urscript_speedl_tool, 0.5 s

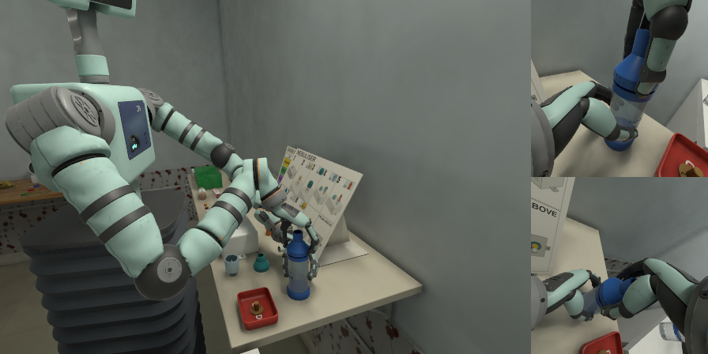R 64 360 581, 0 100 0, 89 0 -45, 50, tips 12 8 104, 18 71 105, 3 71 106. L 65 438 579, -14 57 -81, -98 0 17, 45, tips 13 -9 105, 18 -66 105, 4 -67 105. Base. Camera 1403, -1 30 95, 100 4 0

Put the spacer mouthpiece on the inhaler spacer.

speedl(in_tool([-0.002, 0.001, 0.000, 0.00, 0.00, 0.00]), a=5) # right
rq_move(54) # right
set_thumb([0.001, -0.013, 0.000]) # right
set_index([-0.001, 0.017, 0.000]) # right
set_middle([0.000, 0.014, 0.000]) # right
speedl(in_tool([0.000, 0.000, 0.001, 0.00, 0.00, 0.00]), a=5) # left
rq_move(161) # left
set_thumb([0.000, 0.000, 0.000]) # left
set_index([0.000, 0.000, 0.000]) # left
set_middle([0.000, 0.000, 0.000]) # left
set_base([0.000, 0.000, 0.000])
